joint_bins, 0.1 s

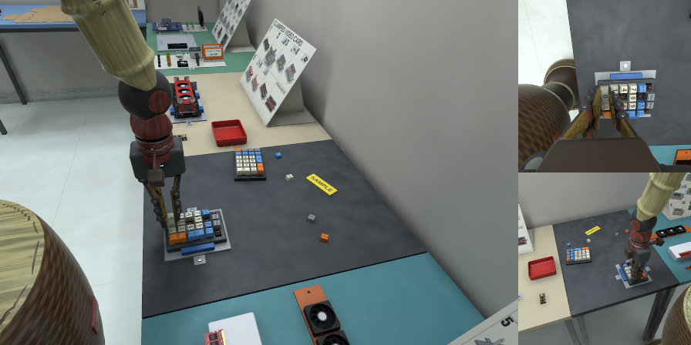R joints -24 0 48 115 0 17 -60, 360 148 60, 0 0 -100, 99 -10 0, 14. Torso joints 244. Camera 349 -346 552, 31 72 -62, 93 -37 5

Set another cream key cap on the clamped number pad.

128 128 128 128 128 128 128 19 128
